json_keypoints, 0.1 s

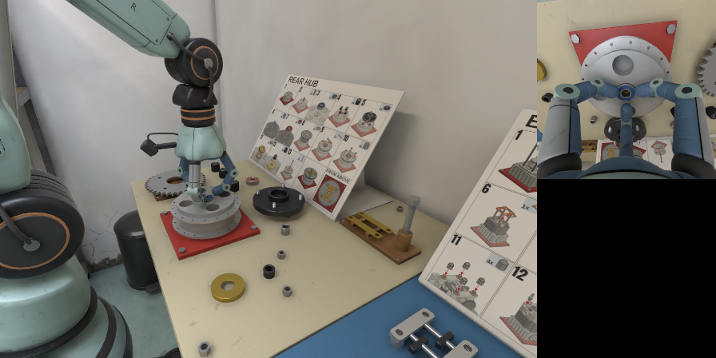R 233 32 69, -1 0 -100, 61 79 -1, 27, tips 0 -21 132, 19 11 133, -19 11 133. Base. Camera 66 -462 345, 49 76 -42, 84 -54 1
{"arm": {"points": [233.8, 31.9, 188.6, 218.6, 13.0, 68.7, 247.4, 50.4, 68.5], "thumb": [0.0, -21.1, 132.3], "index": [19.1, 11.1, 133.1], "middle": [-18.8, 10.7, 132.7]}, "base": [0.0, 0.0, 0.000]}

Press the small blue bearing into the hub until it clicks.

{"arm": {"points": [233.8, 31.9, 188.6, 221.7, 17.2, 68.7, 244.1, 46.2, 68.5], "thumb": [0.0, -17.1, 130.3], "index": [12.1, 7.1, 129.1], "middle": [-11.8, 6.7, 128.7]}}
